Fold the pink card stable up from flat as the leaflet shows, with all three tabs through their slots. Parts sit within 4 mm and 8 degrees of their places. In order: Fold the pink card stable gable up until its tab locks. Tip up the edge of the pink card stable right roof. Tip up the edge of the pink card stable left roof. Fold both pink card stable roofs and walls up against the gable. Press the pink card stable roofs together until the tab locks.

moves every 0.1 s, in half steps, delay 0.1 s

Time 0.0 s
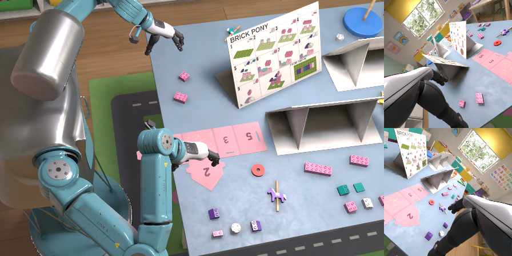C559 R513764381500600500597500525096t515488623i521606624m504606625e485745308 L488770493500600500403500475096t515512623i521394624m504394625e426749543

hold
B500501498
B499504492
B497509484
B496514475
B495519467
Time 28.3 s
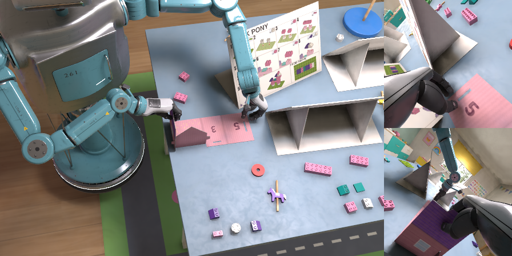C559 R496804446538593504592462509000t516542622i522553624m505556624e397780400 L569830465466594493408466483021t515471625i521436626m504435625e537743526

Rt504517493i498484493 L496526498
L490508497
L486506498i500498500
L488504497i500498500
Rt502518492i491485492 L489496499
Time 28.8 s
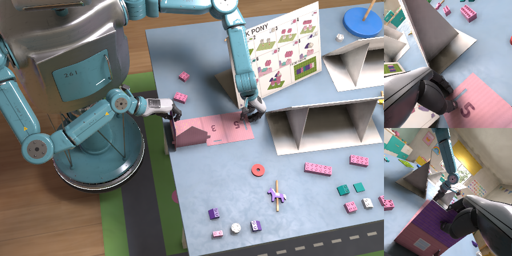C559 R496804446538592504592462508000t517542623i528552624m505555624e396781400 L568833465467594494407467483021t515471625i521436625m504434625e538744524

L490484497i500499500
Rt503518492i492484491 L490466497i500501500m499504500
L486452496m499506499
L475442494i500503500m500507499
Rt506517493i499484493m500492496 L465438492m500508498e498476517
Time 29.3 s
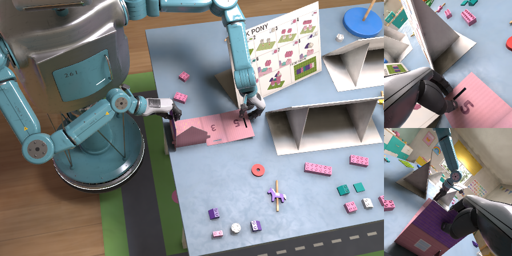C559 R496804446538593504592462509000t515543622i520553624m505556624e397781400 L566827465467594494407467483024t515471625i521433626m503431627e537742527

L453438489i500504499m501509497
L440444486m501510497
L429456485
L430472486i499501500m501508498
L453488492m500504499
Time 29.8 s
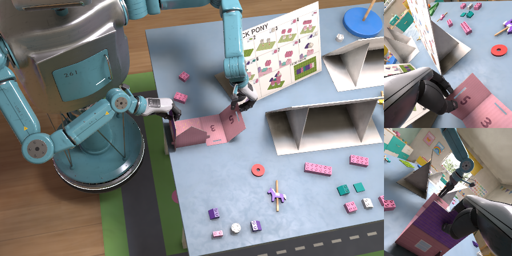C559 R496804446537593504592462509000t513543622i518553624m505555624e397781400 L555810463468595493407468483019t515471625i521438625m504437625e537737532

L483502498m500497501
L521510507500500510500i500498501m500495502
L550516511498500514500i500497501m500495501
Rt508517493i502485493 L568520515498500517500i500496501
L575524514497500518500
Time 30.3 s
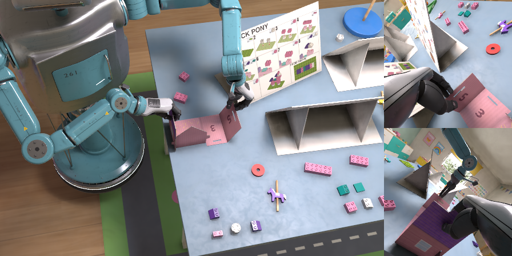C559 R496804446538593504592462509000t514543622i518553624m505555624e397781400 L554809463463593493409463483019t515471625i521437625m504437625e537738532

R502514496 L572542514496500521500
Ri498484492 L561558513496500521500
L537556508497500518500i500501500e504514466
L510542503496500514500
L478534495498500507500
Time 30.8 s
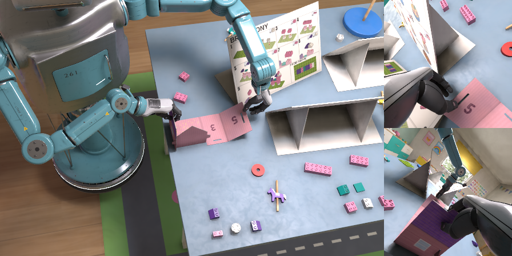C559 R496804446538593504592462508000t517542622i526551624m505556624e397781399 L569820466447584491417446484021t515471625i521435626m504435625e538741526

Ri492484492 L455536492
L448532490
L455526492
L471518495
L486512498
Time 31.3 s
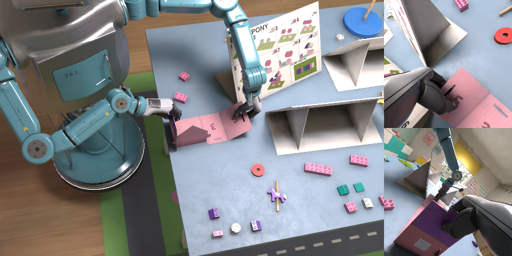C559 R496804446538593504592462509000t516542622i523552624m505556624e397781400 L559828464444582490419443485020t515471625i521436626m504435625e537743526

L494506499
hold
hold
Rt507516493i496483491m500491495
L502500499500498500500t500496500i500503500m500502500
L497492500500492500500t500494500i500506500m500504500
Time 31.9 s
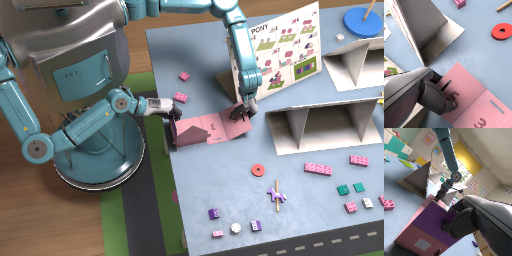C559 R496804446538592504592462509000t516542622i523552624m505556624e396781400 L557830464444582490419443485020t515471625i521436626m504435625e537744526

L493484501500488500500t500494500m500504501
L489470499500490500500i500504499m500505500
L483456495502496496500t500497499m500501500
L473442491502500493500t500499500i501501500m500503500
L459434487503500490500
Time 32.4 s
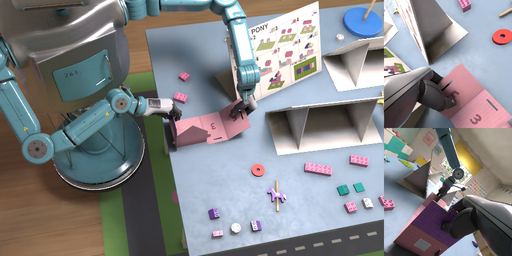C559 R496804446538592504592462509000t516542622i523552624m504556624e396781400 L554824463446583486420444479008t515464625i521442625m504441625e537742529

L445434485504500489500m500502500e497474512
L433440484504500489500i500501500e498472501
L429450482504500489500e501480492
Rt507516494i496482490 L431462481504500489500e503486485
L439474482503500490500
